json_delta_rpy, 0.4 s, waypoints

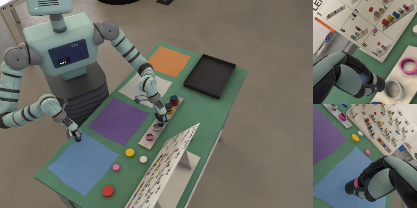R 430 -129 96, 0 0 -100, 90 43 0, 22, tips 13 21 104, 17 56 105, 3 56 105. L 557 274 94, 0 0 -100, -96 -29 0, 26, tips 13 -19 104, 17 -58 105, 3 -59 105. Base. Camera 1206 -125 1103, -56 33 -76, 50 87 0

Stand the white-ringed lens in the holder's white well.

{"right": {"position": {"x": 0.0, "y": -0.2, "z": 0.2}, "grip": 0.09, "thumb": {"thumb_x": 2.6, "thumb_y": 27.2, "thumb_z": -10.1}, "index": {"index_x": -0.4, "index_y": -19.7, "index_z": -7.8}, "middle": {"middle_x": 0.6, "middle_y": -8.0, "middle_z": -2.7}}, "left": {"position": {"x": -12.6, "y": -19.1, "z": -10.3}, "rotation": {"roll": -0.1, "pitch": 0.2, "yaw": -0.2}, "grip": 0.16, "thumb": {"thumb_x": 2.0, "thumb_y": -28.0, "thumb_z": -10.0}, "index": {"index_x": -0.3, "index_y": 19.0, "index_z": -6.8}, "middle": {"middle_x": 0.5, "middle_y": 8.1, "middle_z": -2.9}}, "base": {"forward": -0.1, "left": -1.0, "turn_left": 0.0}}
